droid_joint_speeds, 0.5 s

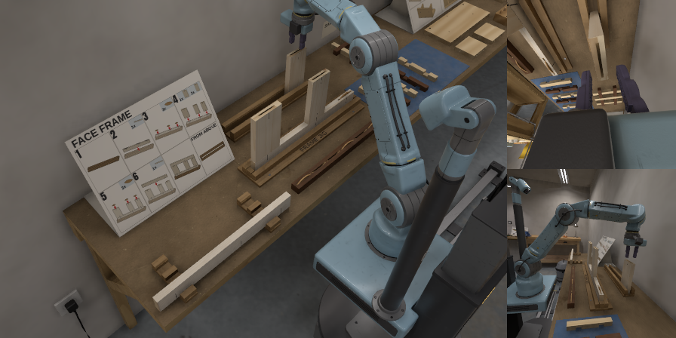R joints 19 35 5 60 -35 104 -138, 623 -168 216, 0 0 -100, 100 1 0, 32. Torso joints 391. Base. Camera -240 849 1158, 47 -44 -76, -69 -73 0

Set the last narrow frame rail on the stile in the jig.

[-0.03, 0.00, -0.06, 0.11, 0.11, -0.16, 0.05, 0.54, -0.001, 0.000, 0.000, 0.000]
